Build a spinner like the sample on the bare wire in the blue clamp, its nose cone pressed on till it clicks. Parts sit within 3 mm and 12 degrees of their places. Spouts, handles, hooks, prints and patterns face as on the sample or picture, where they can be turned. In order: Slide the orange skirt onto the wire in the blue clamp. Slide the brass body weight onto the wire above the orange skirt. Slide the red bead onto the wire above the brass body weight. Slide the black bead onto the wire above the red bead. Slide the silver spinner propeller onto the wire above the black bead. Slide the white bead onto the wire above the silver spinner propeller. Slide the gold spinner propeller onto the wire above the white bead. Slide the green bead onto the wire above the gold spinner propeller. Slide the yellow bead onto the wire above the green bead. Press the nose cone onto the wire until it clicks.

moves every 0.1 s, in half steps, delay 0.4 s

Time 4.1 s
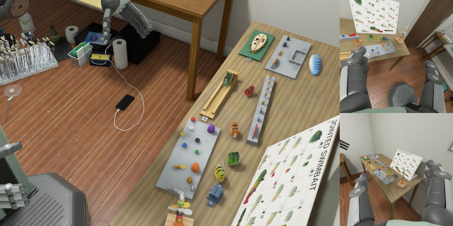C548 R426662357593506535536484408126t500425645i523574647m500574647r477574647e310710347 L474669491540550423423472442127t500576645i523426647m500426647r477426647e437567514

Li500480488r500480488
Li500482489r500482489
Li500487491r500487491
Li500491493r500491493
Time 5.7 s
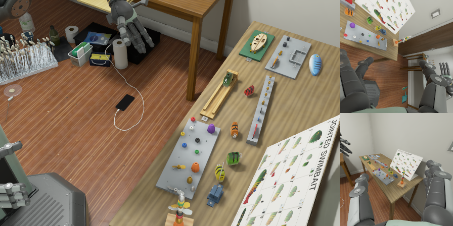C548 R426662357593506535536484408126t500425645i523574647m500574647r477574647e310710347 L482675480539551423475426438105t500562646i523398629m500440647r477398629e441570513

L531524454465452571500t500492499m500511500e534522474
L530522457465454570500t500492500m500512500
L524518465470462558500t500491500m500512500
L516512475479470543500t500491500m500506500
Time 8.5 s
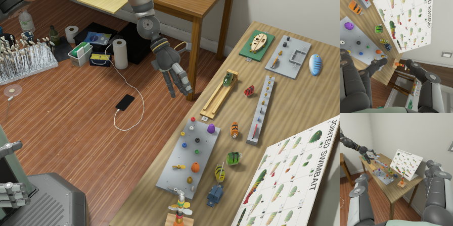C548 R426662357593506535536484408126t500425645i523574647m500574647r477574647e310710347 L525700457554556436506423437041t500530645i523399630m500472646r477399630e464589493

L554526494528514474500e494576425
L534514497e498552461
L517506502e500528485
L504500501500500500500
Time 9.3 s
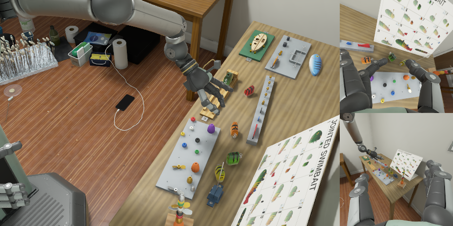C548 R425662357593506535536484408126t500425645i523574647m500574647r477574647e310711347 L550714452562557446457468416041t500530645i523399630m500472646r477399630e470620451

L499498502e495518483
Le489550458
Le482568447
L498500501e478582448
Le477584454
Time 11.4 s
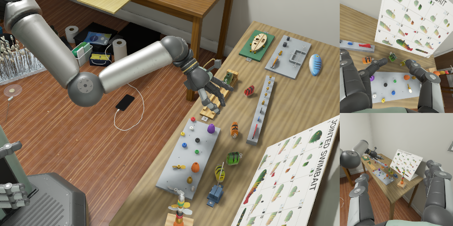C548 R425662357593506535536484408126t500425645i523574647m500574647r477574647e310711347 L550713452562558447457468416041t500530645i523399630m500472646r477399630e446680434

hold
hold
hold
hold
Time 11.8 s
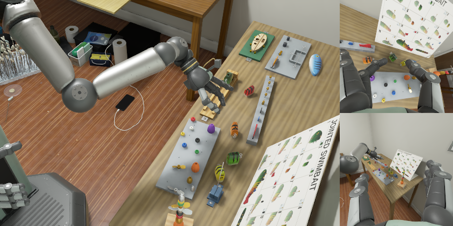C548 R425662357593506535536484408126t500425645i523574647m500574647r477574647e310711347 L550713452562558447457468416041t500530645i523399630m500472646r477399630e442683433

hold
L500498500502502499500
L508496498506502498500
L517496493510504497500e499514513
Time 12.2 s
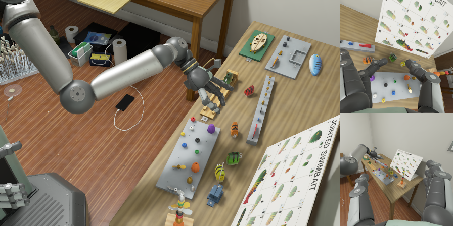C548 R425662357593506535536484408126t500425645i523574647m500574647r477574647e310711347 L550713452562557447457468416041t500530645i523399630m500472646r477399630e441683433

L523494485512506497500e499520519
L528496474516508498500e499524525
L531498463519510495500e500526529
L530504448523514494500e497530534
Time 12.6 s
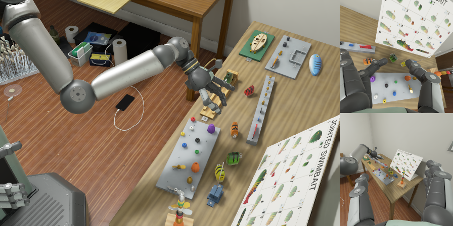C548 R425662357593506535536484408126t500425645i523574647m500574647r477574647e310711347 L551713452562558448456471415041t500530645i523399630m500472646r477399630e441684433

L525514431525518493500e496534540
L517526425525518491500e495540549
L508538431522516490500e492544562
L505542449519510487500e493546574
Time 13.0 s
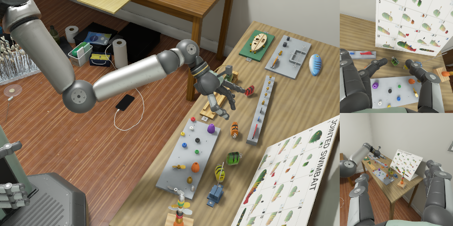C548 R425662357593506535536484408126t500425645i523574647m500574647r477574647e310710347 L558713445560564451449483415041t500530645i523399630m500472646r477399630e441689438

L499546465516508481500e491546589
L487554475510510483500e489544598
L474562480504512484500e488536609
L464560489498512486500e488528615
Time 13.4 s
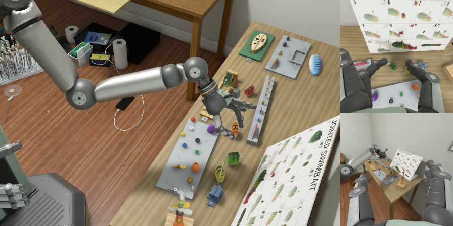C548 R425662357593506535536484408126t500425645i523574647m500574647r477574647e310710347 L561720430558569457439502421041t500530645i523399630m500472646r477399630e440698449

L458546499492512486500e486518618
L454532504488514487500e487510613
L447526502487518491500e491500604
L439526498487518497500e493492591
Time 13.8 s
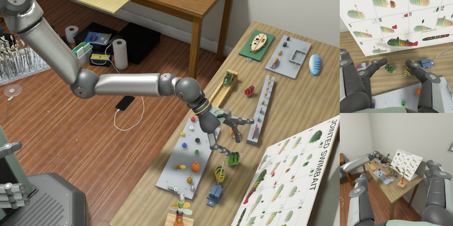C548 R425662357593506535536484408126t500425645i523574647m500574647r477574647e310711347 L558733424563566458435515426041t500530645i523399630m500472646r477399630e437707470

L436530494488518503500e494488576
L436532494491518506500e494488564
L443528497493516506500e496488547
L456520499495512505500e497490534
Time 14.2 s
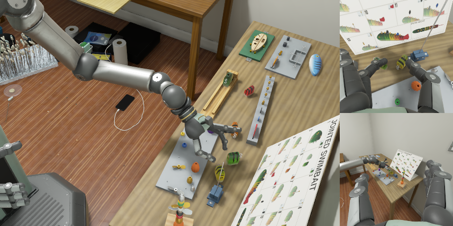C548 R425662357593506535536484408126t500425645i523574647m500574647r477574647e310711347 L547741424562558447428515432041t500530645i523399630m500472646r477399630e434710495

L473510501497506505500e501494518
L487504499e503498505
hold
hold
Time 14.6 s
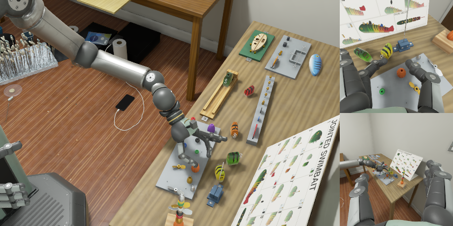C548 R426662357593506535536484408126t500425645i523574647m500574647r477574647e310710347 L534748423553557437420508440041t500530645i523399630m500472646r477399630e432708509

hold
hold
hold
L497512503
L493526504
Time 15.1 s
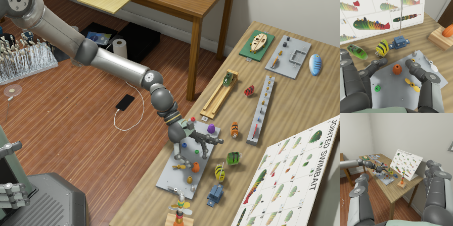C548 R426662357593506535536484408126t500425645i523574647m500574647r477574647e310711347 L532749423551557435419506441041t500530645i523399630m500472646r477399630e432707512

L493536504
L497534503
L496528501
L498520501
L498508501
L498500501
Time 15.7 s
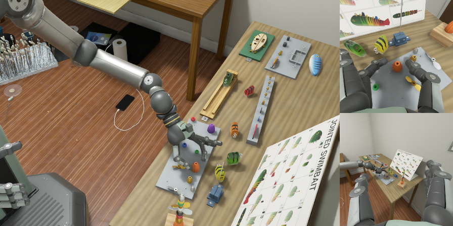C548 R425662357593506535536484408126t500425645i523574647m500574647r477574647e310711347 L531754423551557436419506441041t500530645i523399630m500472646r477399630e431708511

hold
hold
L498498501t500497500i500499499m500503500r500499499
Lt500495500m500504500
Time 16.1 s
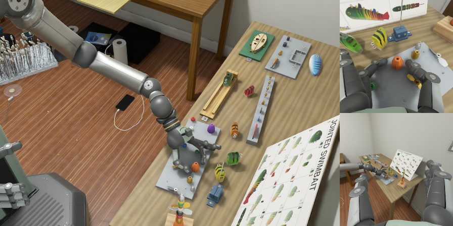C548 R426662357593506535536484408126t500425645i523574647m500574647r477574647e310711347 L531759423551557435419506441041t500530645i523399630m500472646r477399630e430708510

Lt500495500m500504500
Lt500495500m500504500
Lt500495500i500498498m500504500r500498498
Lt500495500m500504500
Lt500495500m500504500
Lt500495500m500504500
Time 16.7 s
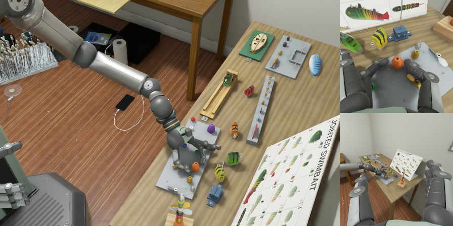C548 R426662357593506535536484408126t500425645i523574647m500574647r477574647e310711347 L531759423551557436419506441034t500527645i523399631m500475646r477399631e430709510

Lt500495500m500504500
Lt500498499i500498498m500505499r500498498
Lt500494497i500501500m500512495r500501500
Lt500489495i500504503m500519492r500504503
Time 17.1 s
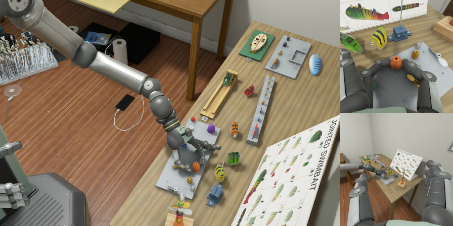C548 R426662357593506535536484408126t500425645i523574647m500574647r477574647e310711347 L531759423551557436419506441025t500521645i523400631m500479646r477400631e430709510

L498490501t500488495i500506505r500506505
L496474501t500488496i500505503m500518493r500505504
L495448503i500503502r500503502
L492424502i500503502r500503502
